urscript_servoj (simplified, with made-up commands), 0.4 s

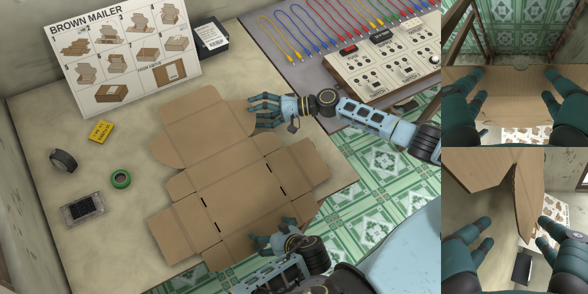R joints 37 23 -45 54 118 -35 -87, 649 -85 59, 56 76 -34, 20 27 94, 65, tips 19 -41 131, 19 41 131, -19 41 131, -19 -41 131. L joints 29 42 -91 131 -7 -86 -2, 316 88 15, 57 -4 -82, 7 100 0, 87, tips 19 51 131, 19 -52 131, -19 -51 131, -19 51 131. Torso joints 757. Base. Camera 94 435 1098, 42 -30 -86, -53 -85 3
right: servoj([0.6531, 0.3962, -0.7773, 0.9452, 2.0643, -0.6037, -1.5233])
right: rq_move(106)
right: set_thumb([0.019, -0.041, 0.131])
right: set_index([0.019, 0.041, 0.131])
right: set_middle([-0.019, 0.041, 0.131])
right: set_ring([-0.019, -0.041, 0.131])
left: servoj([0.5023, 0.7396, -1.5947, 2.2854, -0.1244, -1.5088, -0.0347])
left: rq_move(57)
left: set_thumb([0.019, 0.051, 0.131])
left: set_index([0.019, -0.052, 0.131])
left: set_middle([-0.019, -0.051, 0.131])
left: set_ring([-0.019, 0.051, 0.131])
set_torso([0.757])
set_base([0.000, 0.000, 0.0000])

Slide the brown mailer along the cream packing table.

right: servoj([0.7449, 0.2021, -0.7933, 0.7541, 2.0100, -0.5579, -1.5374])
right: rq_move(105)
left: servoj([0.5172, 0.7553, -1.5762, 2.3338, -0.1037, -1.5379, -0.0507])
left: rq_move(77)
left: set_thumb([0.019, 0.046, 0.131])
left: set_index([0.019, -0.046, 0.131])
left: set_middle([-0.019, -0.046, 0.131])
left: set_ring([-0.019, 0.046, 0.131])
